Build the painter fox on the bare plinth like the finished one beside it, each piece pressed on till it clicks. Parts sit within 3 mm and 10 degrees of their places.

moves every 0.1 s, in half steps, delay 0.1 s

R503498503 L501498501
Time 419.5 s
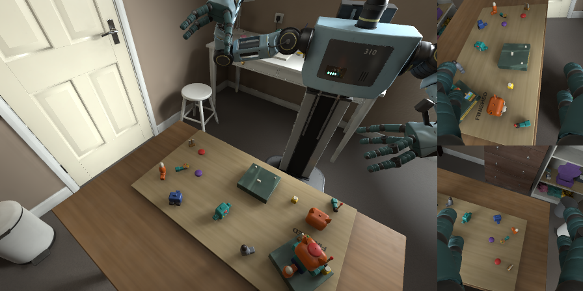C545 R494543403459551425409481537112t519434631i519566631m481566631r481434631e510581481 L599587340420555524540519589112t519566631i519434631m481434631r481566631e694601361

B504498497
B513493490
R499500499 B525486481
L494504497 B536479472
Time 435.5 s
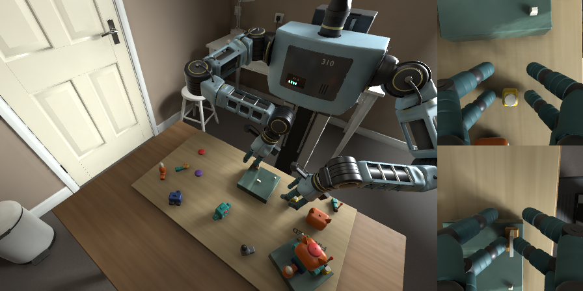C545 R536640374474596512559506581025t519479631i519521631m481509627r481490628e487575409 L567649342471592526565500576034t519525631i519475631m481474631r481525631e659607337

Lm500508501r500493501
Lm500517495r500483495
Lm500517495
Lm500516494r500484494
Lm500516493r500484493
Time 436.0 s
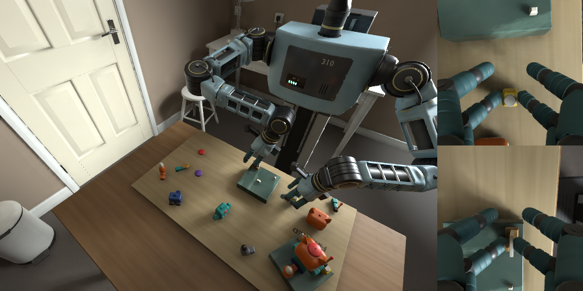C545 R536640374474596512559506581025t519479631i519521631m481509627r481490628e487575409 L567649342471592526565500576034t519525631i519475631m481484629r481515629e659607337

hold
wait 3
R501498502m500492496r500507496 L500478500505498503500
Rm500501500r500501500 L497454500514494507500e500498497
Rt500498500i500502500m500502500r500498500 L491424495534484516500e507496499
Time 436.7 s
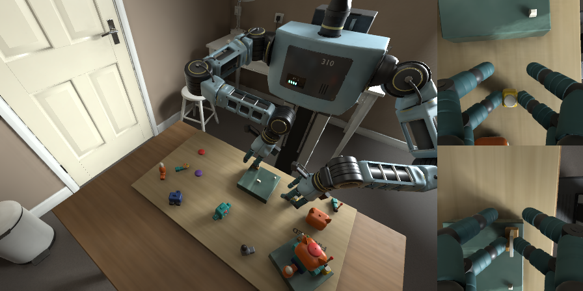C545 R536640374474596512559506581025t519479631i519521631m481510628r481490628e487575409 L567646342469591528564498577034t519525631i519475631m481485629r481515629e659606337

R501496502t500495500i500505500m500503500r500496500 L482404491554476525500e512500505
R500482503499498496500t500489500i500511500m500514501r500485501 L474392487570468538500e518506516
R497466500497494490500t500485500i500515500m500524503r500476503 L469390487575464547500
R494448489489486470500r500479503 L467398488572464550500
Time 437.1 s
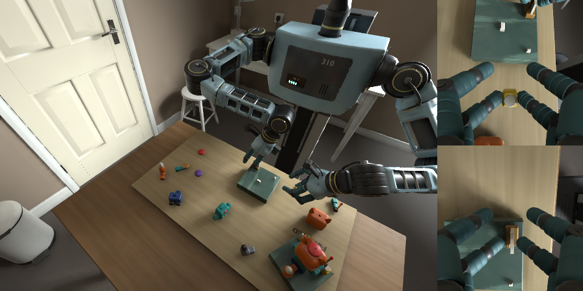C545 R536638373476597511558505582045t519469631i519530631m481523629r481477629e486574410 L562629340447569550553481583034t519525631i519475631m481485629r481515629e662607339

R494440477479478452500i500508500m500514502r500486502 L466408489562468547500
R493444459470470434500m500507500 L468426493544476539500
R493456447463466430500m500504500r500496500 L473446499530482527500
R494468435461468434500 L483468501515490516500
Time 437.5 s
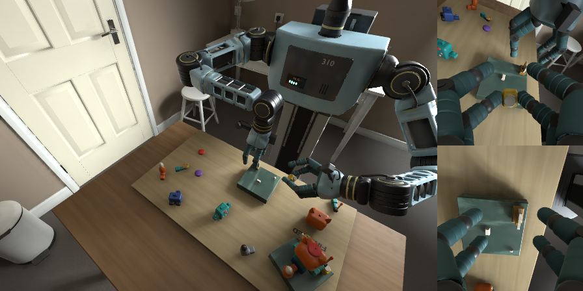C545 R536629368502600498548500588059t519463631i519537631m481536631r481464631e480573419 L557615339428541556547469583034t519525631i519475631m481485629r481515629e663610343

R497480433462474444500
R499488442470480457500
R500494453477488469500
R502498470486494483500
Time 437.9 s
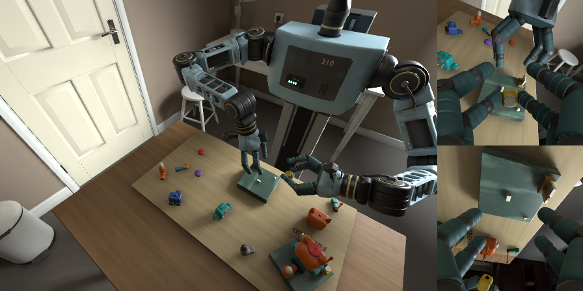C545 R536626358535592483534505594059t519462631i519538631m481537631r481462631e475577431 L556613339424535555546467583034t519525631i519475631m481485629r481515629e662612345

hold
hold
hold
hold
R477500498495492504500 L498508517494486492500
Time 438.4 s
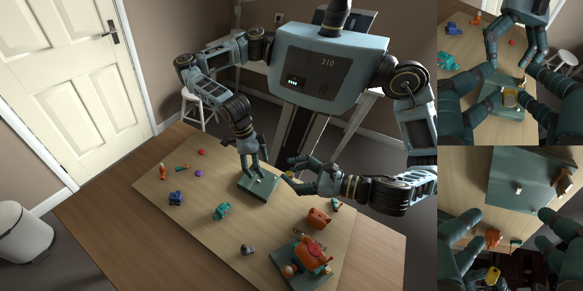C545 R536626354540589479533507594059t519462631i519538631m481537631r481462631e475579432 L556613339424534555546467583034t519525631i519475631m481485629r481515629e662612345

R451502491489482509500 L497516531487472485500
R414504480478462521500 L496526545481454474500
R388506473467444532500 L491530549478442467500e542480510
R370506467460428543500 L473530533478434461500e493504501
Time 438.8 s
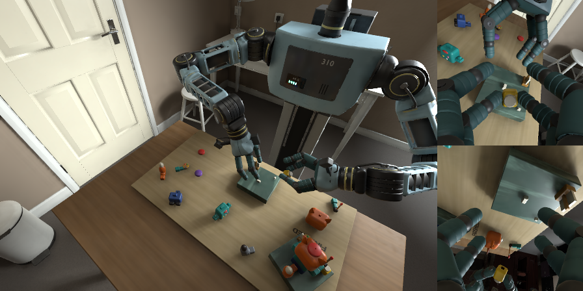C545 R527626352537590477519517597059t519462631i519538631m481538631r481462631e474578434 L555616343420546539527470592034t519525631i519475631m481485629r481515629e670609347

R368506466458420550500 L453528515481428458500e432538493
R373506465458414555500 L444530510484424456500e381562497
R380506467460412559500 L450534521488420453500
R387506469464410560500 L483536542494418448500e352548502
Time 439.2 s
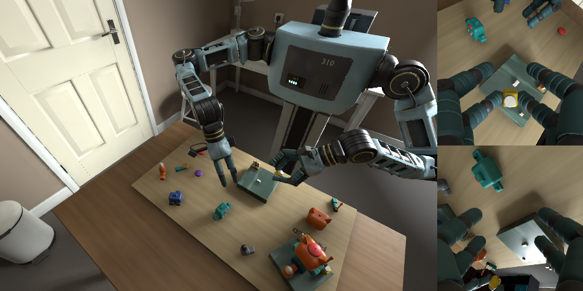C545 R508627347525592471474536590059t519462631i519538631m481538631r481462631e473576437 L549622346425566506488477597034t519525631i519475631m481485629r481515629e661614346

R389506472467412563500 L516540557498416447500e366520488
R390512473471412565500 L537548552504420448500e386496474
R388518473474414566500 L540554537505428452500e405484472
R389524475481422562500 L529554520507444461500e428482476
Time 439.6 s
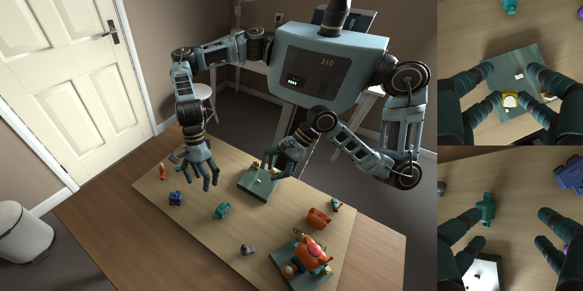C545 R488629341510592461422532555059t519462631i519538631m481538631r481462631e473575438 L549630353452584476441489580034t519525631i519475631m481485629r481515629e639620345

R397530478485434554500 L516546507506462472500e454484481
R422534484490452542500 L508532504504478483500e474490487
R448534491494470528500
R475522495496484517500
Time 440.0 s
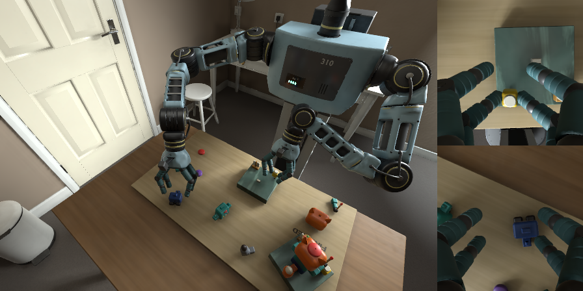C545 R469634337498589454401505513059t519462631i519538631m481538631r481462631e473576438 L552638355476592469420500560034t519525631i519475631m481485629r481515629e629617342

R490510498
hold
hold
hold
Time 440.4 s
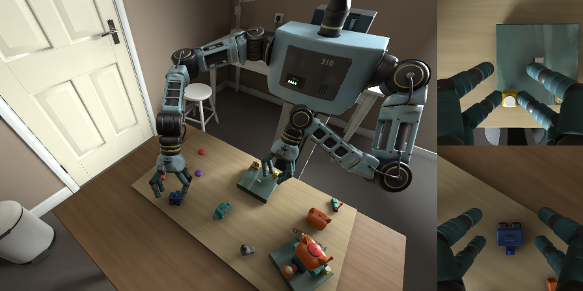C545 R466636336496588453400500508059t519462631i519538631m481538631r481462631e473577438 L553639355477592469420500559034t519525631i519475631m481485629r481515629e629617342

hold
hold
R506498501 L504500499
hold
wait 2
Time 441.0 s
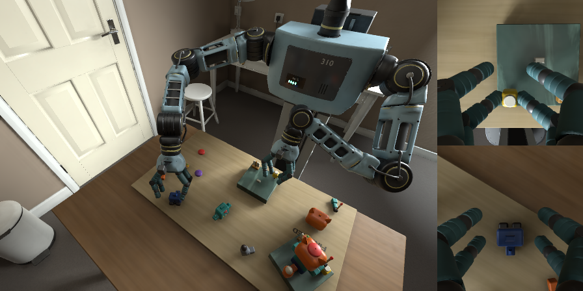C545 R467636336496588453400500509059t519462631i519538631m481538631r481462631e473577438 L553639355477592469420500560034t519525631i519475631m481485629r481515629e629617342

hold
R503514500 L504504502
R503530500 L507510502e508494491
R503542500500498500500 L507514502e509490485
R501542502 L504516502e507486484
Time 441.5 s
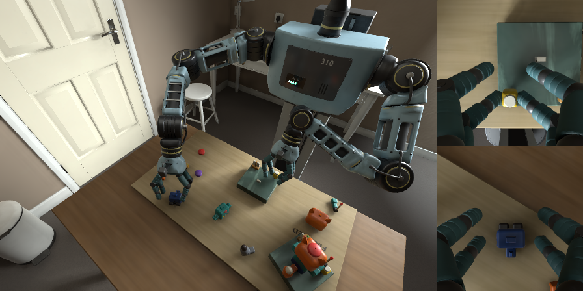C545 R467640336496588453400500508059t519462631i519538631m481538631r481462631e473578438 L554640355477592469420500560034t519525631i519475631m481485629r481515629e630617341

R501536502 L502516499e506488485
R503530503 L502518499e504488486
L502518499e504488486
L502516499e503488487
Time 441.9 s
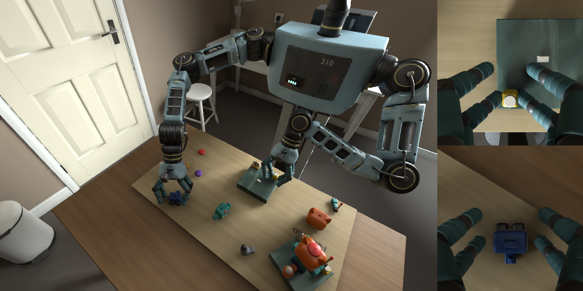C545 R467646336496588453400500508059t519462631i519538631m481538631r481462631e474581437 L553643355477592469420500560034t519525631i519475631m481485629r481515629e631614338

R503502500 Le502492490
hold
L503504500
L503496500e498490488
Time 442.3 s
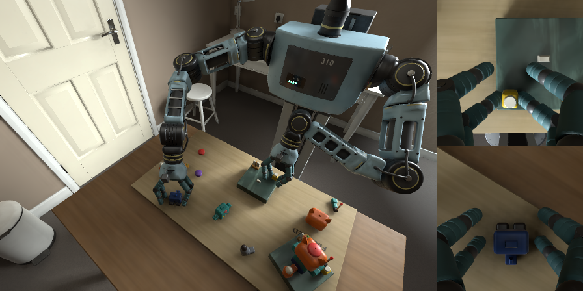C545 R467647336496588453400500508059t519462631i519538631m481538631r481462631e474581437 L553643355477592469420500560034t519525631i519475631m481486628r481515629e631613337

L504494502e497484484
L504492502e496482483
Le498488488
hold
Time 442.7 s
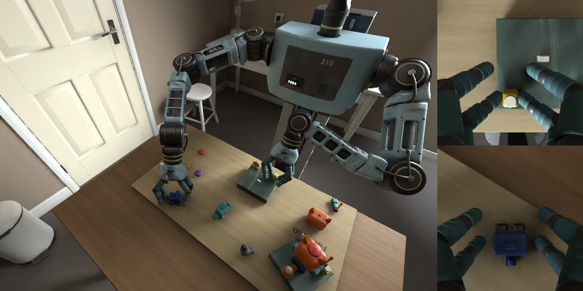C545 R467647336496588453400500508059t519462631i519538631m481538631r481462631e474581437 L553643355477592469420500560034t519525631i519475631m481486629r481516629e630610335

hold
hold
Rm500488500r500513500
Rm500488501 L503496500
Rm500483497r500517497
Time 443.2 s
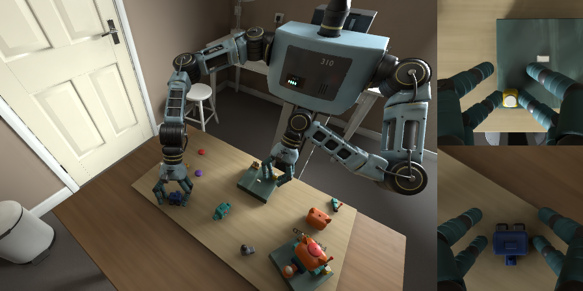C545 R467647336496588453400500508059t519462631i519538631m481530631r481470631e474581437 L553642355477592469420500560034t519525631i519475631m481486629r481516629e630610335

Rm500483496r500517496
Rm500483496r500517496
Rm500483495r500517495
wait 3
R507482502500508500500 Lm500508497r500492497e498494494
R514466504500520500500 L504498502m500501500r500501500
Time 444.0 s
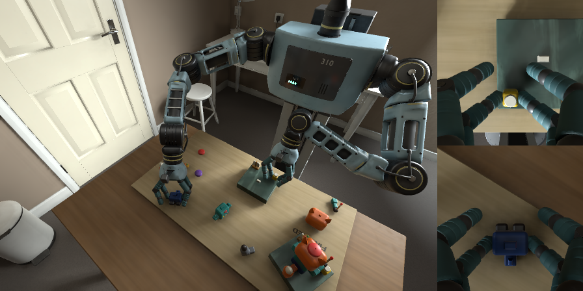C545 R467647336496588453400500508059t519462631i519538631m481527631r481474631e474581437 L553642355477592469420500560034t519525631i519475631m481486629r481516629e630610335

R530458509500540500500 Lt500502500i500498500m500498500r500502500
R547458513501560502500 L504496502501498502500t500505500i500495500m500496500r500504500e498492491
R564466518503580500500e502488477 L504480499503494500500t500511500i500489500m500484501r500515501e493482485
R571472520503596500500 L513462494506484501500t500513500i500486500m500477501r500522501e490470475
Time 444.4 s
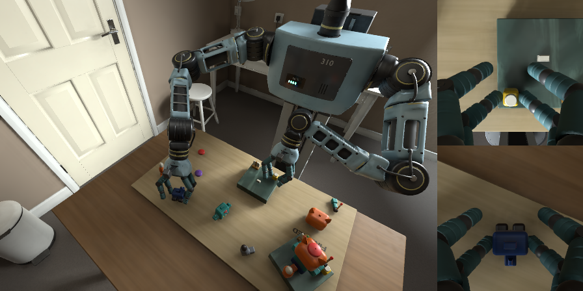C545 R471641337487588455404500527059t519462631i519538631m481527631r481474631e473579438 L554642355477592469419500559038t519527631i519473631m481483629r481518630e630609334

R571476520500604500500 L538450480513462500500r500518501e505456465
R569482521500608500500 L565448465520438499500i500494500e529444456
R567484522501608502500 L587458455524414498500m500494500r500505500e550432454
R569486524501608502500 L597470451523400497500e564424455
